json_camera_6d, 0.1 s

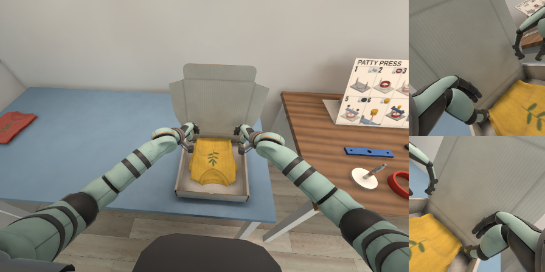R 138 7 753, -28 37 88, -9 -93 36, 26, tips 12 20 105, 18 59 105, 3 59 105. L -38 1 759, 33 41 85, -24 91 -34, 26, tips 12 -20 105, 18 -59 106, 3 -59 105. Base. Head 5 50. Camera 715, 0 -63 -78
{"right": {"position": [0.138, 0.007, 0.753], "rotation": [-0.955, -0.027, -0.295, -0.086, -0.928, 0.363], "gripper": 0.026, "thumb": [0.012, 0.020, 0.105], "index": [0.018, 0.059, 0.105], "middle": [0.003, 0.059, 0.105]}, "left": {"position": [-0.038, 0.001, 0.759], "rotation": [0.912, 0.090, -0.400, -0.239, 0.909, -0.340], "gripper": 0.026, "thumb": [0.012, -0.020, 0.105], "index": [0.018, -0.059, 0.106], "middle": [0.003, -0.059, 0.105]}, "base": [0.000, 0.000, 0.000], "head": [0.087, 0.872]}

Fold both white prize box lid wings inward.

{"right": {"position": [0.150, 0.002, 0.741], "rotation": [-0.942, -0.073, -0.327, -0.062, -0.921, 0.386], "gripper": 0.028, "thumb": [0.012, 0.018, 0.105], "index": [0.018, 0.061, 0.105], "middle": [0.003, 0.060, 0.105]}, "left": {"position": [-0.051, -0.005, 0.748], "rotation": [0.903, 0.044, -0.428, -0.218, 0.905, -0.367], "gripper": 0.028, "thumb": [0.012, -0.018, 0.105], "index": [0.018, -0.060, 0.106], "middle": [0.003, -0.061, 0.105]}, "base": [0.000, 0.000, 0.000], "head": [0.090, 0.872]}
